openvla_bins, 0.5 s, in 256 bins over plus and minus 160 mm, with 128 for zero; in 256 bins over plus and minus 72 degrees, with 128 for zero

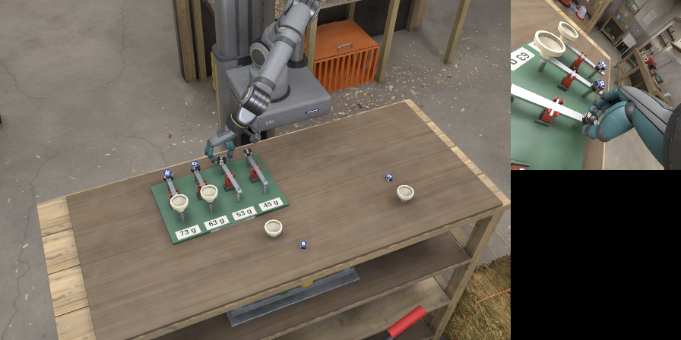R -97 -32 1531, 3 71 71, -100 9 -4, 22, tips 12 22 104, 20 57 105, 5 56 105. Base. Camera 1160, -1 -70 -72

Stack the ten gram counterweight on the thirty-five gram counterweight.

145 115 109 128 125 125 110 128 122 128 128 133 128 128 133 128 128 128 128
